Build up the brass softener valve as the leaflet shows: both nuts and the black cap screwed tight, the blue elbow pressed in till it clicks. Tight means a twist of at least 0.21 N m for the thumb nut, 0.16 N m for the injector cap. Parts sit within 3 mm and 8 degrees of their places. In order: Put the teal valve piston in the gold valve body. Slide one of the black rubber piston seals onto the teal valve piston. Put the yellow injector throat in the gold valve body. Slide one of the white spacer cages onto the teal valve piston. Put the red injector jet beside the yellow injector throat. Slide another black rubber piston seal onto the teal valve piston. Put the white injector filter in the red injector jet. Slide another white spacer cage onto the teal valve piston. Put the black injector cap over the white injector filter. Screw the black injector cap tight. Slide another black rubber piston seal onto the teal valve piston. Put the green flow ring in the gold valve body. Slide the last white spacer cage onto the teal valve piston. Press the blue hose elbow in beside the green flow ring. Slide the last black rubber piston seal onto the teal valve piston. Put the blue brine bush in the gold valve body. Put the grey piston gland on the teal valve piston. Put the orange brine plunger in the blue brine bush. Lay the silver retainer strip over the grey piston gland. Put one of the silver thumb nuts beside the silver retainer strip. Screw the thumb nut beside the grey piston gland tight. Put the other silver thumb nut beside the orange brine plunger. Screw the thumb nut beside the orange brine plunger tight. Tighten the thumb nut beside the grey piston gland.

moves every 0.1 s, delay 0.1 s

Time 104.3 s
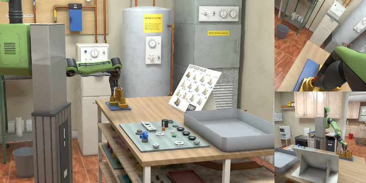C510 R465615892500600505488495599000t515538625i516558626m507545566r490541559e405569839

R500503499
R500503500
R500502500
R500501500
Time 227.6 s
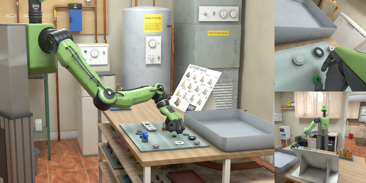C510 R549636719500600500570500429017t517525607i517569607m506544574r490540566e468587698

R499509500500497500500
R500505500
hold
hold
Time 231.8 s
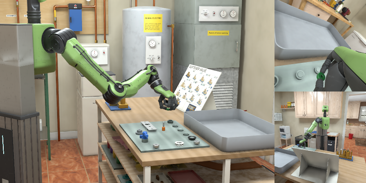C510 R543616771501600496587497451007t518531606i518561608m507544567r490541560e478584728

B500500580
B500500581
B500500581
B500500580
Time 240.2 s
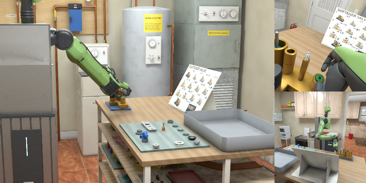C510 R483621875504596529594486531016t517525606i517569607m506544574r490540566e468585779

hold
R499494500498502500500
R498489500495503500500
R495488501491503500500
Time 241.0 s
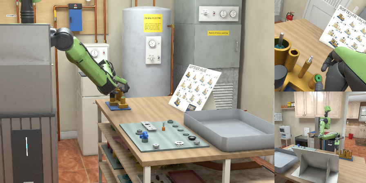C510 R478615874502600508596496529016t517525606i517569607m506544574r490540566e462586791

R491493499492499502500
R495496500496499501500
hold
hold
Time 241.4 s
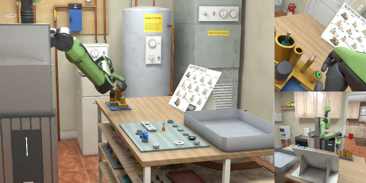C510 R475613874500600500595500530016t517525606i517569607m506544574r490540566e459586795

Ri500500501
Rt501498504i499504506
Rt501488513i497515515
Rt500475517i498528516
Rt498468512i499530508
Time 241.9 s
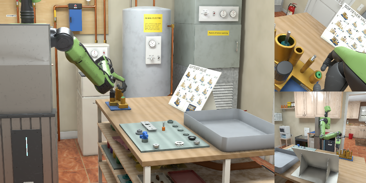C510 R475613874500600500595500530037t518513619i514586623m506544574r490540566e459586795

Rt499476504i501519501
Rt499488499i501508498
Rt499495499
hold
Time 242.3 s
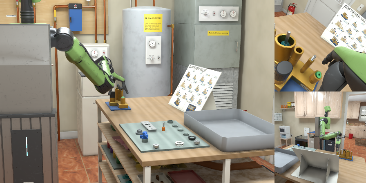C510 R475613874500600500595500530069t516489623i515603625m506544574r490540566e460586795

R499500500
Rt500502501i500499500
Rt500514501i500492500
Rt500516501i500490500
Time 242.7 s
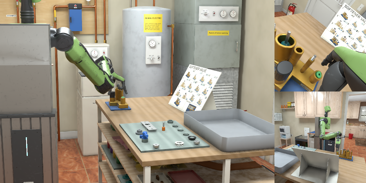C510 R475613874500600500595500530064t515492624i515598626m506544574r490540566e459586795

hold
Rt500511500i500491500
Rt500502500i500499500
Rt500506500i500494500m500500498r500500499
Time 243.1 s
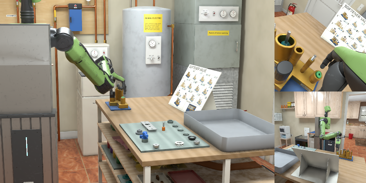C510 R475613874500600500595500530043t515507624i515587626m506544574r490540566e459586795

Ri500498500m499500500r499500500
Ri500496500r500500501
Rt500504500i500496500m500500501r500500501
hold
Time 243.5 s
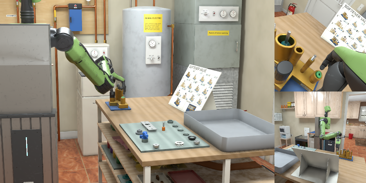C510 R475613874500600500595500530037t515511624i515583626m506544574r490540566e459586795

Rt500503500r500500499
Rt500506500i500495500m500500497r500500497
Rt500501500i500498500m500500499r500500499
Rt500499500i499500500m500500501r500500501
hold
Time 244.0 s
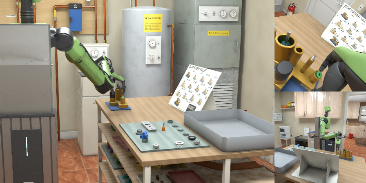C510 R475613874500600500595500530031t515515624i515579626m506544573r490540565e459586795

hold
Ri500501500
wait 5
R500501500
R499504500500499500500
R499505500
hold
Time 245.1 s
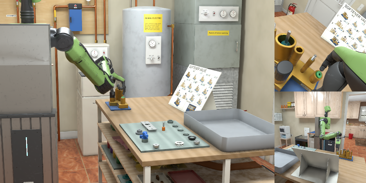C510 R475614874500600500595500530033t515514624i515580626m506544574r490540566e459586795

R500500500
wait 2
R500501500
R501502500
R501503500
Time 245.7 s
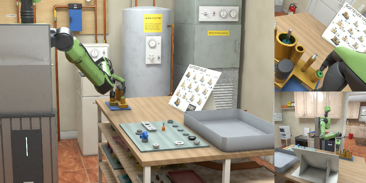C510 R475615874500600500595500531033t515514624i515580626m506544574r490540566e459586794

R500503500
R500503500500499500500
R500502500
R500502500
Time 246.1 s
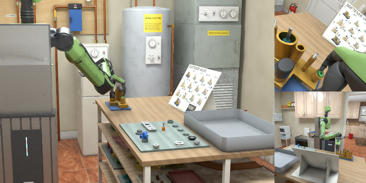C510 R476616874500600500595500531033t515514624i515580626m506544574r490540566e459587794

hold
R499501500
R499501500
hold
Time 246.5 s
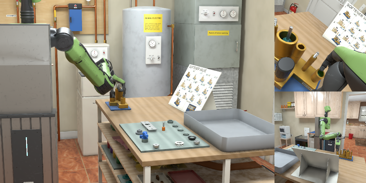C510 R475617874500600500595500531033t515514624i515580626m506544574r490540566e459587794

hold
R500499500
R501493500499501500500
R504487500499503500500
R512489500499506499500
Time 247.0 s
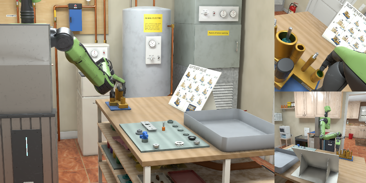C510 R476614874500600500596500530033t515514624i515580626m506544574r490540566e459586795

R518495500499508499500
R514499500
hold
hold
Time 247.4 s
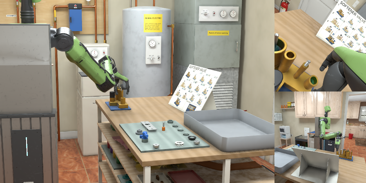C510 R481613874501600499597500523033t515514624i515580626m506544574r490540566e461584797

hold
hold
hold
B500500496
B500500488
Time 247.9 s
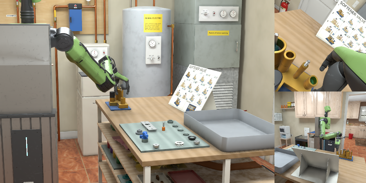C510 R482613874501600499597499522033t515514624i515580626m506544574r490540566e461584797

B500500478
B500500468
R501500499500501500500 B500500460
B500500452
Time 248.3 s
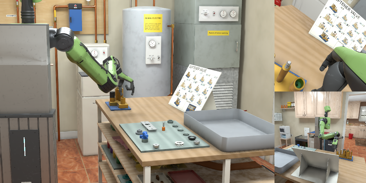C510 R493613864501600498599499513033t515514624i515580626m506544574r490540566e466584789

B500500445
B500500438
B500500433
B500500428
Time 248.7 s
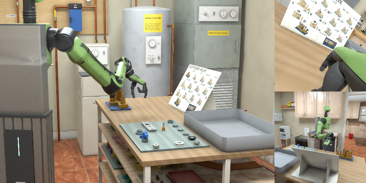C510 R514613840500600498600499495033t515514624i515580626m506544574r490540566e473584771

R500499499 B500500424
B500500420
B500500418
B500500416
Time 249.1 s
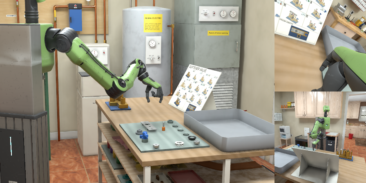C510 R534613804500600498596499472033t515514624i515580626m506544574r490540566e478584747

R500500500 B500500417
B500500418
B500500420
B500500422
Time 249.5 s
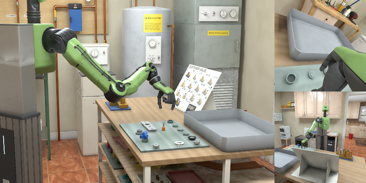C510 R545613763500600498586499450033t515514624i515580626m506544574r490540566e477584721

B500500427
B500500432
B500500438
B500500444
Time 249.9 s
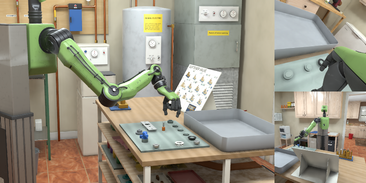C510 R547613727499600498574499433033t515514624i515580626m506544574r490540566e472584700

B500500451
B500500459
R500500501 B500500468
B500500477
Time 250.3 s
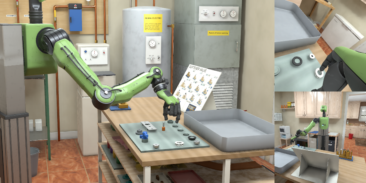C510 R544613705499600499565499424033t515514624i515580626m506544574r490540566e466584687

B500500486
R500499501
hold
hold
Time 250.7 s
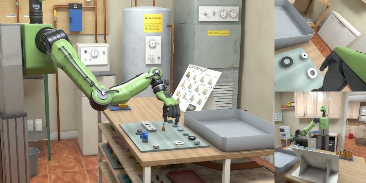C510 R543613701499600499563500422033t515514624i515580626m506544574r490540566e465584685

hold
R499500500
hold
hold
R501501499
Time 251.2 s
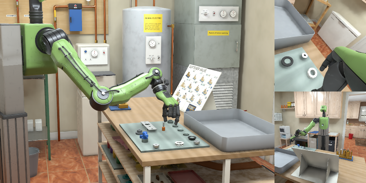C510 R543613701499600499563500423033t515514624i515580626m506544574r490540566e465584685

R505507494500502500500
R511515487500503500500
R516522481500504499500
R517525477501505499500
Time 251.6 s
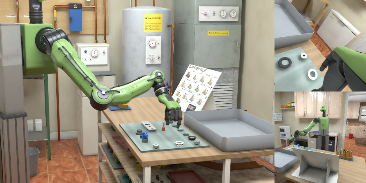C510 R547619697499600499560500420033t515514624i515580626m506544574r490540566e466583685

R514523478501505499500
R510517483501504499500
R505509490
hold
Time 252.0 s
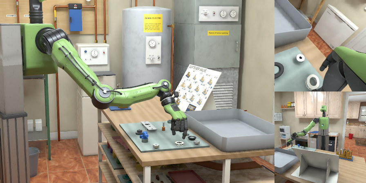C510 R552626689500600500555500417033t515514624i515580626m506544574r490540566e467582686

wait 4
R500500500500500500500
hold
hold
R500507499500498500500
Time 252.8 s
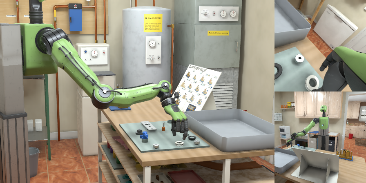C510 R552626689500600500556500417033t515514624i515580626m506544574r490540566e467582685

R501515499500496500500
R501516499500495500500
R501512499500496500500
R501508500
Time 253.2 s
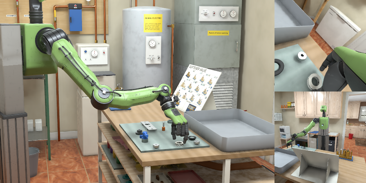C510 R552632689500600500560500420033t515514624i515580626m506544574r490540566e466583686

R500506500500498500500
R500503500
hold
hold
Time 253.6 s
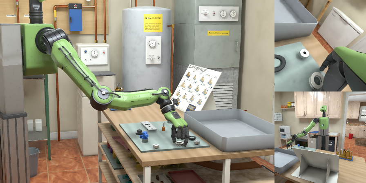C510 R552634688500600500562500421033t515514624i515580626m506544574r490540566e465583686

Rt500504500i500495500
Rt500505500
Ri500495500
Rt500504500i500494500
Rt500504500i500494500
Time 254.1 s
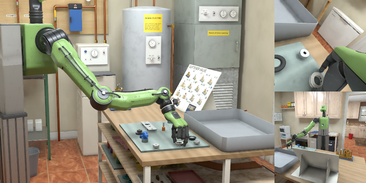C510 R552634688500600500562500421026t515518624i515575626m506544574r490540566e465583686

Rt500504500i500493500
Rt499500500i500498500
Rt500504499i501494498m500500499r500500499
Rt500506499i501493498m500500497r500500497
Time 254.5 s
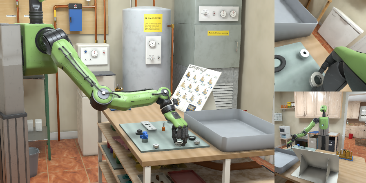C510 R552634688500600500562500421023t515520625i515571626m506544574r490540566e465583686

Rt501507499i501493499
Rm500500497r500500497
Ri500494499m500500497r500500497
Rm500500497
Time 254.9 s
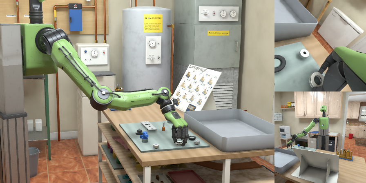C510 R552634688500600500562500421022t515520624i515570626m506544571r490540563e465583686

R500499500m500500497r500501498
R500492501500502500500
R502483502500504500500
R508472506500500500500
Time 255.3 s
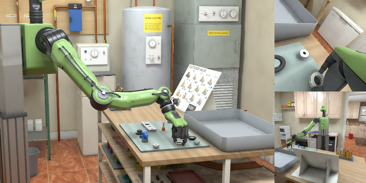C510 R552632689500600500560500420022t515520624i515570625m506544567r490541560e466583686

R514464511499496500500
R517457515499493500500
R518453516500492500500
R517451516500491499500m500500499r500500499
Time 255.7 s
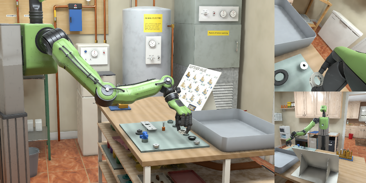C510 R558616693500600499565499424022t515520624i515570625m506544567r490541560e473577689

R515453515500491499500
R511462512500493500500
R508472509500495500500
R505485505
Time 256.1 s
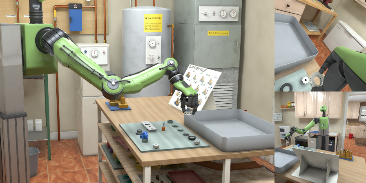C510 R564599699501600499573499431022t515520624i515570625m506544566r490541559e478572692

hold
hold
hold
hold
hold
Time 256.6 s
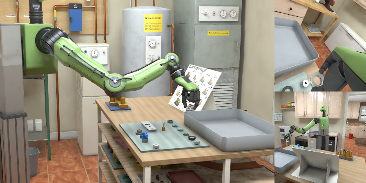C510 R565595700501600499574499433022t515520624i515570625m506544566r490541559e479571693

B500500504
B500500512
B500500521
R500499502 B500500530
B500500538
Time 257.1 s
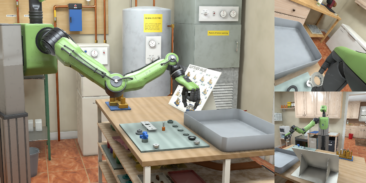C510 R566595706501600499576499436022t515520624i515570625m506544566r490541559e480571697

B500500546
R499500501 B500500552
R499500501500499500500 B500500559
B500500565
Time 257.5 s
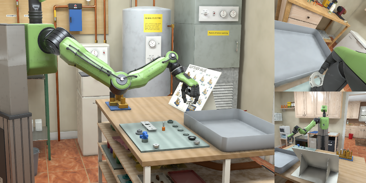C510 R569595736501600500585499448022t515520624i515570625m506544566r490541559e486571716

R500500501 B500500571
B500500575
R499499501 B500500578
R499499501 B500500580
